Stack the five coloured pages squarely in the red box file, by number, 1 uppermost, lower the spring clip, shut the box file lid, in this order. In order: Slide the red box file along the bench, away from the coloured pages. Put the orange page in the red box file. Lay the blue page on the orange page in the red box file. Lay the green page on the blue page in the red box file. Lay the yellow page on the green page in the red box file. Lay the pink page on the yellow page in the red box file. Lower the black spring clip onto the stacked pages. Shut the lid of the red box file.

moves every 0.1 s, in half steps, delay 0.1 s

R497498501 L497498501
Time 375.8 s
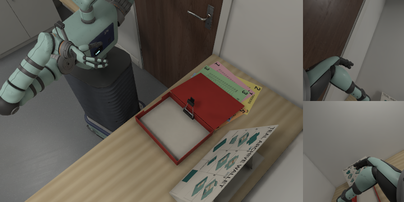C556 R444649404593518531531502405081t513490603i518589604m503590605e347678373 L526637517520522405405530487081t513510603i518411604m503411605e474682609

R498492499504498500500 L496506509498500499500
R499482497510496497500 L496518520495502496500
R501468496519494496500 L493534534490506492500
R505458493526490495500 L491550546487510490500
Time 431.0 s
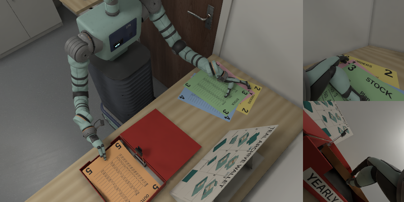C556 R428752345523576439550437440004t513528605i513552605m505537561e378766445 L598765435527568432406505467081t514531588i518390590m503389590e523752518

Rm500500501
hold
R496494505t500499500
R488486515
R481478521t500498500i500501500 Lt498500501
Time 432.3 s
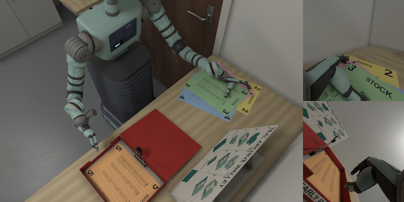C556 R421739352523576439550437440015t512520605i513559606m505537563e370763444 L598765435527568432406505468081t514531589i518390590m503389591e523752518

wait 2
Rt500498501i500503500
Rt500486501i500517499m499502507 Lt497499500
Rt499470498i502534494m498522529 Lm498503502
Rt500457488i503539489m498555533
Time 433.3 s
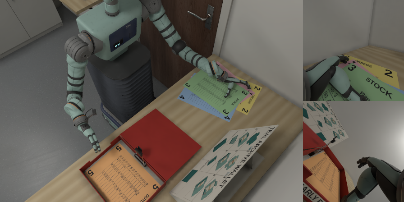C556 R421739352523576439550437440081t512473594i516606593m503601596e370763444 L598765435527568432406505467081t514531589i518390590m503389591e523752518

hold
R509492504502496501500i500500499 L499492504m497503502
R529486509506490502500e508496475 L498476506t498499500
R552478516511484504500 L497468507504502500500t499500500
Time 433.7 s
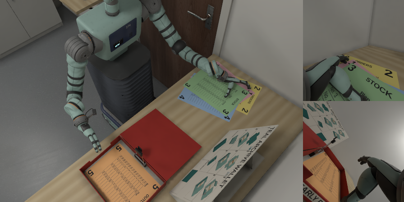C556 R422738353524577441551438440081t513469589i518610590m503610591e371763441 L598764435527568432406505467081t513531589i518390590m502391592e523753518

R573472522517476507500 L494472510514506497500m501499499e514492503
R589470526519472507500 L494480515522510498500m502498499
R595470531521470508500 L493486517526514499500t501500500m502497499
R597474533521468508500e534464419 L493488519529514498500m502498499
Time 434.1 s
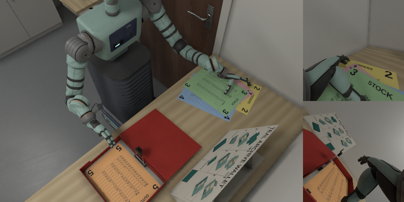C556 R440733358529585455565448444081t513469589i518610590m503611591e375757424 L596760438524576440404509474081t512531589i518390590m502391592e525751519

R596480535521468506500e544466427 L492490521529514496500m501499499
R596486540521468506500e550466433 L491492522529514498500
R597490542521470508500e555468442 L491492522530514499500
R596496546519478507500e562474456 L492490521529514498500
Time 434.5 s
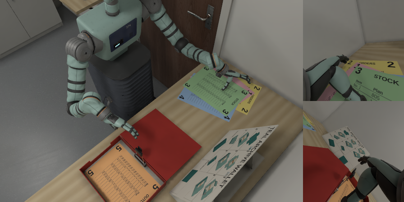C556 R461730366531592476580461454081t513469589i518610590m503611591e385749410 L595759443520588456402516487081t513531589i518390590m503389591e528750520

R594500550515490506500e573486473 L492492521529514498500
R596506552513498505500e581496484 L491494522529514498500
R593510553511502504500e583498496 L489494522529514498500
R590514556509502505500e581500506 L490494520530514499500
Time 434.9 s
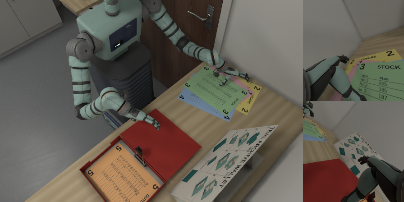C556 R482732377527596489584471455081t513469589i518610590m503611591e402747406 L593758448517595474402518502081t513531589i518390590m503389591e529749521

R587518557509502505500 L490494520530514499500
R584524559511502504500 L489496522529516498500
R584528560511502504500 L489496522527518498500
R582530560509502505500 L490496520524520499500
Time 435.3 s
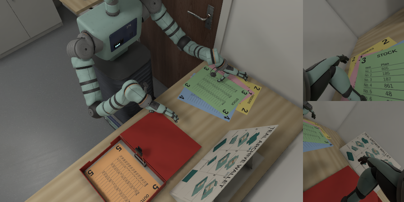C556 R502738390522597496585479451081t513469589i518610590m503611591e418747409 L591758452517598494403518518081t513531589i518390590m503389591e531748522

R580532559509502505500 L490496520522522500500
R579534561509502505500 L490496520522522500500
R579534561509502505500 L490496520522524500500
R579534561511502504500e560482523 L491498518521524502500
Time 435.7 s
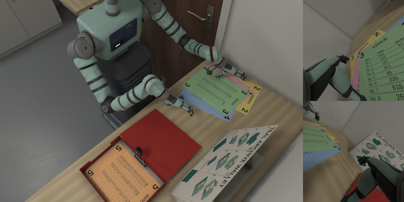C556 R520746403517599502585487449081t513469589i518610590m503611591e433746416 L589757457518598509408514536081t513531589i518390590m503389591e533747525

R579534561511502504500e551464501 L491498518521524502500
R576532558509502504500e550450487 L489496517519522501500
R571530554509502504500e553442486 L489496517517520500500
R560526545509502504500e548446493 L490498513515518499500
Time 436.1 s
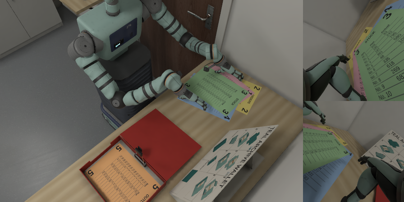C556 R537754417512599509584495447081t513469589i518610590m503611591e445736416 L587757461520596520416506554081t513531589i518390590m503389591e534747529

R543518532506502502500e537456497 L492498510513514501500
R525510518504502500500e522472498 L495496507508508501500
L497496503
hold
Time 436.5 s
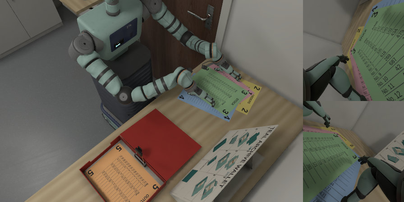C556 R546758423510599512584498445081t513469589i518610590m503611591e450730416 L586758463522594526421501562081t513531589i518390590m503389591e535746530

hold
R497496501
R497502501 L496504500
R496514499 L496518500
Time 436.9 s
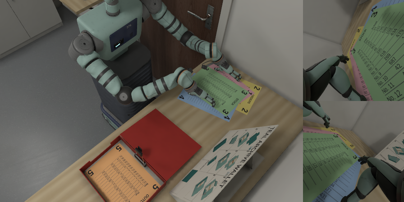C556 R546758423510599513584498445081t513469589i518610590m503611591e450730416 L586758463522594526421501561081t513531589i518390590m503389591e535747530

R494522498 L496526500
R494524500 L494528500
R496522500 L494526500
R496518500 L496520500
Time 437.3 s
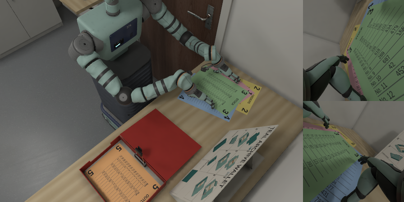C556 R546763423510599513584498445081t513469589i518610590m503611591e449733416 L586764463522594526421501561081t513531589i518390590m503389591e534748532

R496516500 L497510501
R496514499 Le507494505
R490508503
R477502510500498500500
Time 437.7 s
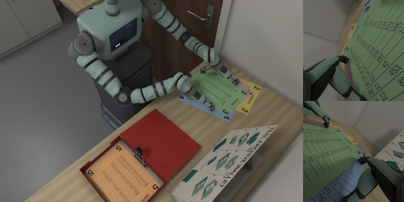C556 R545767423511599513584498445081t513469589i518610590m503611590e447734417 L585766463522594526421501561081t513531589i517390590m503389591e534748533

R464500516
R454500519500498500500m500499501
R451500522500496500500
R449500521t500500501
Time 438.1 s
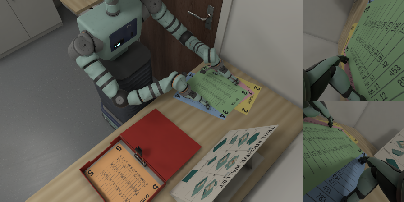C556 R538767426511599513584498447081t513469588i518610590m503611590e441739415 L585767463521594526421501561081t512531589i517390589m503389591e534748533

R448500523501496503500
R448500523e465516491 Lt501500499
R453502520500496500500t499500500m500498501
R462502515m500498502 Lt501500500i501500500
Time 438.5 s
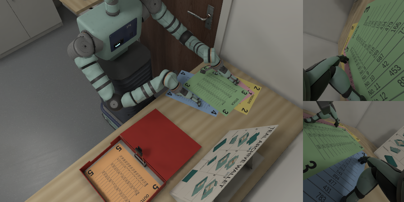C556 R527767431510599513586498448081t514469589i518610590m504612590e433744413 L585767463521594526421501561081t513531589i517390589m503389591e534748533

R474500511t498500500
Li501501501
R496490500t498500500m499497502
R497472501
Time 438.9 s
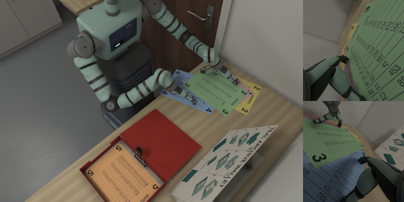C556 R523767433510599513586498449081t513468589i518610590m504611591e431745413 L585767463522594526421501561081t513531589i518390589m503389591e534748533

R497456501m500499500
R497454501t501500500m500501499
R498466499
R499482502m500501499
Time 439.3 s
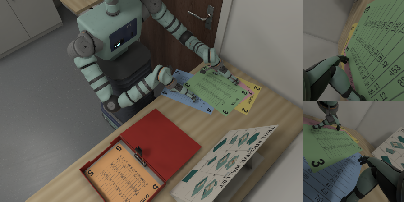C556 R523759433510599513586498449081t512468589i518610590m503610591e433742412 L585767463522594526421501561081t513531589i518390590m503389591e534748533

Li502501500
hold
R498496499
Li501501501
Rt500501501i499499502m500499501
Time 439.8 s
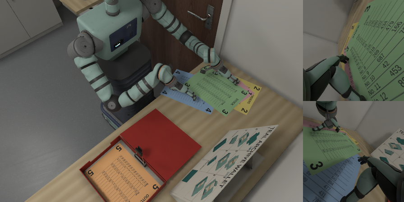C556 R523758433510599513586498449081t513468589i518610590m503610591e434742412 L585767463521594526421501561081t513531589i518390589m503389591e534748533

R497498501t500505505i498494506m500483506
Rt502511509i496488510m500447500
Rt501516512i496482512m501436483
Rt500516510i497484509m502450470 Lt502500501i500501502
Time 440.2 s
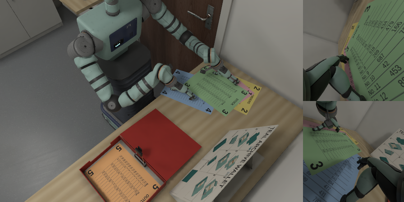C556 R523758433510599513586498449081t514479598i514599599m503560591e434742412 L585767463522594526421501561081t513531589i518390589m503389591e534748533

Rm502476471
Rt499505502
hold
Rt500501500 Li500501500
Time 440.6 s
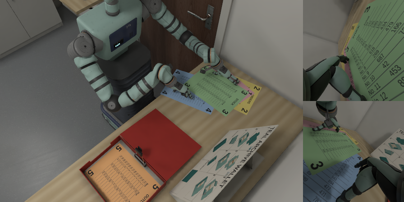C556 R523758433510599513586498449061t513489603i513589604m505537563e434742412 L585766463522594526421501561081t513531589i518390590m503389591e534748533

R495496509496502500500t500504501i500497501
R487492523489504502500t500505501i500496501m500500498
R478492539482508502500i500499500m500501500 Lt501500500
R469492552477510499500i500498501
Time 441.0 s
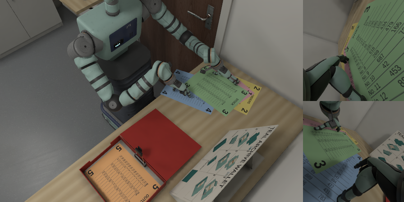C556 R520757437509599505584495447055t513494604i513585605m505537561e435744415 L585766463521594526421501561081t513531589i518390590m503389591e534748533

R470492549476508491500t500504501i500496501m500500501e503518525
R475496536479504481500t500506501i500493501m500500498e489512506
R478498528482500476500t500505500m500499500e478510496 Lt501500500
R479500526482498474500t500501500i500501500e477508493
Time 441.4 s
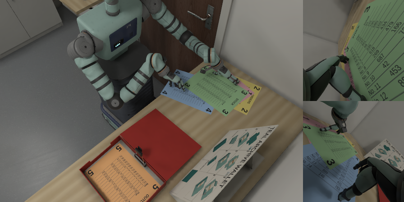C556 R515756445522597488580475446046t513499605i513579606m505537561e433748418 L585766463521594526421501561081t513531589i518390590m503389591e534748533

R477502525482498474500t500503500i500498500m500500499e479508492
R476502527482498474500t500502500i500499500m500500501e481508493
R478502528482498474500t500504500i500493500m500500501e484506496
R479502526482498474500t500504499i500497499e486504499
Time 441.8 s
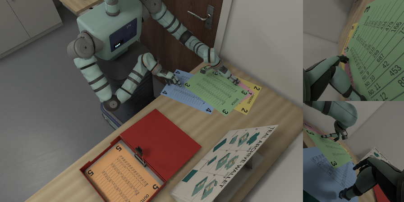C556 R511757450541588476573452452043t513502605i513577606m505536562e429750417 L585766463522594526421501561081t513531589i518390590m503389591e534748533

R477504525482498474500i500493499e487504499
R477506525482498476500t500504500i500497500e491504501
R480506524482498476500t499505500i499495500e495504502 Lt501500500
R481506522482498474500t500506500i500495500e494506504
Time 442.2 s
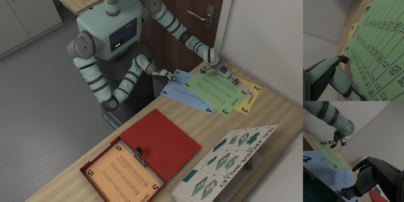C556 R507758456558574465563432461034t513507604i513571605m505536563e426751418 L585767463522594526421501561081t513531589i518390590m503389591e534748533

R480508524482498474500t500505500e495508507
R479512526482500474500t500504500i500495500e498508512
R478518530484500475500t500504500i500495500
R475524537484498475500t500504500i500495500
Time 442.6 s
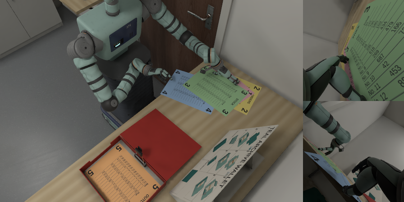C556 R503760460570558458549418470027t513512604i513565605m505536563e425753420 L585766463522594526421501561081t513531589i518390590m503389591e534748533

R475524536485498477500t500504500i500495500
R484518526488498482500t500504500i500496500
R490512513493498491500t500504500
R496504505t500504500
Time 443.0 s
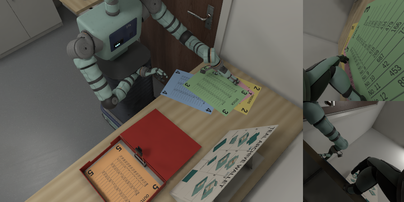C556 R499765467579541454536409480019t513517604i513560605m505536563e424757426 L585767463522594526421501561081t513531589i518390590m503389591e534748533

Rt500502500i500497500m500500499
Rt500503499i500495499m500500498 Lt502499500
Rt500501500i500498500m500501500 Li501500500
Ri500502500m500500501
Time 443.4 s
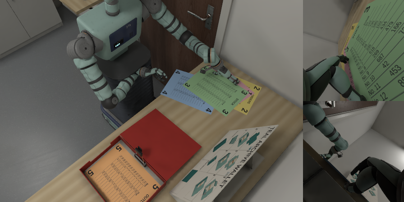C556 R499765467579541454536409480014t513520604i513556605m505536561e424757426 L585767463522594526421501561081t513531588i518390590m503389591e534748533

hold
R496498499 Li501501501
hold
hold
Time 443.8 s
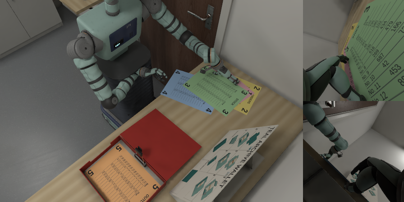C556 R499765467578541454536409480015t513519604i513559605m505536562e423757426 L585767463522594526421501561081t513531588i518390589m503389591e534748533

R500498500 Lt501500501
R511498494t500503500i500498500
R522498487t500504499i500496499m500500498 Li500501501
R527498485t499500500i499500500m499500500e521488491
R528496483t500503500i500497500m500500499e521486489
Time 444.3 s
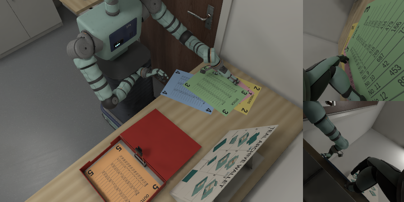C556 R503765465578541454536409480012t513522604i513557605m505536562e426755425 L585766463522594526421501561081t513531589i518390590m503389591e534748533

R525496484t500500501i500500501m500500501e516488491 Lt501500500
R520496486t500501500i500499500
R512498492t500504499i500496499m500500499
Rt500501500i500499500m500501500
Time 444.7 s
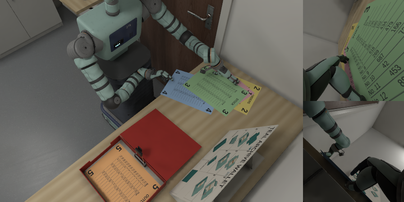C556 R508765462579541454536409480011t513523604i513556605m505536562e428754423 L585766463522594526421501561081t513531589i518390590m503389591e534748533

Rm500500501
Rt500500501i500499500m500500501
Rt500504500i500495500
Rt500505500
Rt499505500i500495500
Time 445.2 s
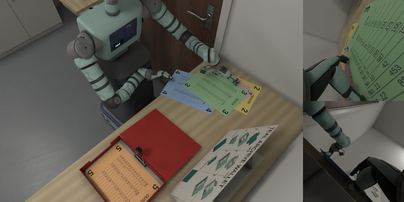C556 R508765462578541454536409480006t513526605i513552605m505536562e428753423 L585766463522594526421501561081t513531589i518390590m503389591e534748533

Rt500504500i501495500
Rt500505500i501495500
Rt500505500i501495500
Rt500505500i500495500 Li501501500
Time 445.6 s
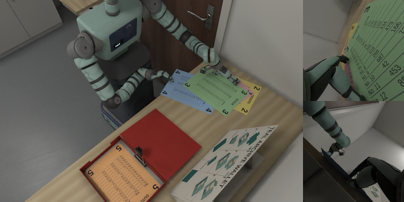C556 R508765462578541454536409480000t513531605i514547606m505536562e428753423 L585766463522594526421501561081t513531589i518390590m503389591e534748533

Rt500505500i501495499
Rt500507499i501494498
Rt500508499i500497499
Rt500506498i500494498
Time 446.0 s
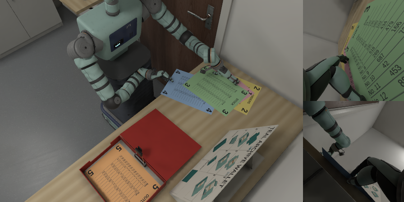C556 R508765462578541454536409480000t513533606i514546606m505536562e428753423 L585767463521594526421501561081t513531589i518390589m503389591e534748533

Rt501507498i501492498m500500498 Li500501501
Rm500500497
hold
R496494499t501509497i501492497m500500498
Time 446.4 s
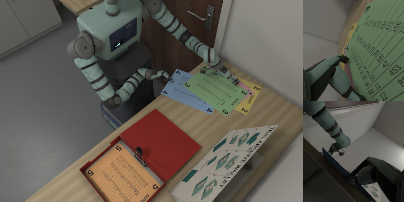C556 R508765462578541454536409480000t512533606i514546606m505536560e428753423 L585767463521594526421501561081t513531589i518390589m503389591e534748533

R485482494502506501500m500500498 Lt501500501i500501501
R475470488505510504500
R464458482508514507500
R457448477511518511500e472508494
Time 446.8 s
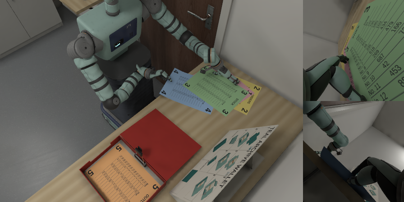C556 R505762460576544452537410477000t512534605i513546606m505536558e426754423 L585766463521594526421501561081t513531589i518390590m503389591e534748533

R460442471511520511500 Li501501501
R468438466512520509500
R483432455510524506500
R498426445510530506500e511506517
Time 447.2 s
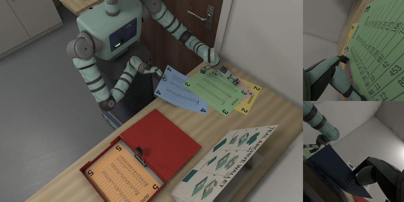C556 R497748452563555446540417462000t512534605i513546606m505536558e420757423 L585766463521594526421501561081t513531589i518390590m503389591e534748533

R511422440511532504500 L499500502t501500500
R518420436509530504500
R520420433509530504500 Lt501499499
R517420429509528504500e554484517
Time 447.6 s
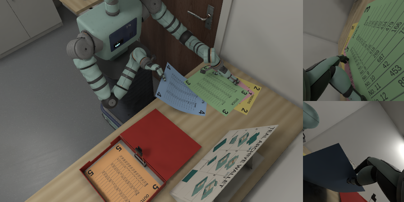C556 R498734440549562439534422448000t512534605i513546606m505536558e425757428 L585766463521594526421501561081t513532589i518390590m503389591e534748533

R513420428511518504500e549474495
R509420426512504507500e538468478 Li500501501
R502422423512492507500e525464463
R498422422512482507500
